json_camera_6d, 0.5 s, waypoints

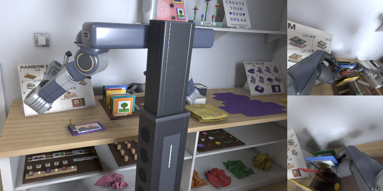R -134 -27 1626, -87 45 -19, -36 -33 87, 1, tips 15 39 124, 23 54 125, 7 54 125, -10 41 57, -22 42 52. L -333 -115 1430, 82 36 46, 36 31 -88, 17, tips 15 -31 125, 24 -63 126, 6 -63 125, -10 -40 66, -21 -39 60. Base. Camera 556, 6 -95 -30
{"right": {"position": [-0.134, -0.027, 1.626], "rotation": [-0.328, -0.830, -0.451, -0.365, -0.329, 0.871], "gripper": 0.001, "thumb": [0.015, 0.039, 0.124], "index": [0.023, 0.054, 0.125], "middle": [0.007, 0.054, 0.125], "ring": [-0.010, 0.041, 0.057], "little": [-0.022, 0.042, 0.052]}, "left": {"position": [-0.333, -0.115, 1.430], "rotation": [0.455, -0.882, -0.121, 0.359, 0.306, -0.882], "gripper": 0.017, "thumb": [0.015, -0.031, 0.125], "index": [0.024, -0.063, 0.126], "middle": [0.006, -0.063, 0.125], "ring": [-0.010, -0.040, 0.066], "little": [-0.021, -0.039, 0.060]}, "base": [0.000, 0.000, 0.000]}

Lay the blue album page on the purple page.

{"right": {"position": [-0.131, -0.077, 1.610], "rotation": [-0.328, -0.830, -0.451, -0.365, -0.329, 0.871], "gripper": 0.000, "thumb": [0.017, 0.059, 0.115], "index": [0.021, 0.045, 0.121], "middle": [0.006, 0.044, 0.120], "ring": [-0.011, 0.042, 0.056], "little": [-0.022, 0.042, 0.051]}, "left": {"position": [-0.333, -0.115, 1.430], "rotation": [0.455, -0.882, -0.121, 0.359, 0.306, -0.882], "gripper": 0.017, "thumb": [0.015, -0.031, 0.125], "index": [0.024, -0.063, 0.126], "middle": [0.006, -0.063, 0.125], "ring": [-0.010, -0.040, 0.066], "little": [-0.021, -0.039, 0.060]}, "base": [0.000, 0.000, 0.000]}
